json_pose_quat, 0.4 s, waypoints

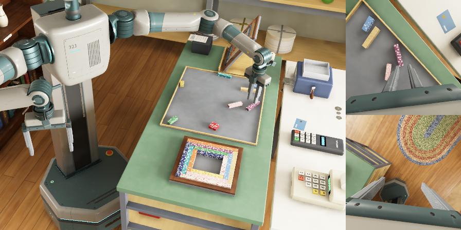R 491 -360 271, -1 0 -100, -47 -88 0, 128. L 585 677 86, -2 2 -100, 100 1 -2, 29. Base. Camera 1557 -725 1341, -57 51 -64, 64 77 4
{"right": {"position": [0.491, -0.360, 0.271], "rotation": [0.001, 0.971, -0.240, -0.003], "gripper": 0.128}, "left": {"position": [0.585, 0.677, 0.086], "rotation": [0.012, -0.703, -0.711, 0.000], "gripper": 0.029}, "base": [0.000, 0.000, 0.000]}

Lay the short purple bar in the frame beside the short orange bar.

{"left": {"position": [0.564, 0.718, 0.050], "rotation": [0.000, -0.672, -0.740, 0.001]}}
